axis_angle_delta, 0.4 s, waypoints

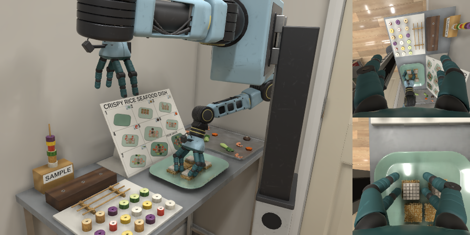R 220 -21 43, 10 40 -91, 97 -24 0, 46, tips 19 -31 131, 19 31 131, -19 30 131, -19 -30 131. L 341 241 390, 0 0 -100, 93 -36 0, 112, tips 19 66 131, 19 -66 131, -19 -66 131, -19 66 131. Base. Camera -134 899 560, 38 -87 -30, -91 -41 4

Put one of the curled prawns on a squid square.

right position: -0.2 -1.1 2.1; gripper: 4.6; thumb: 0.0 0.0 0.0; index: 0.0 0.0 0.0; middle: 0.0 0.0 0.0; ring: 0.0 0.0 0.0
left position: 0.0 0.0 0.0; rotation: 0.92 -0.39 0.04 0.1
base: 0.0 0.0 0.0
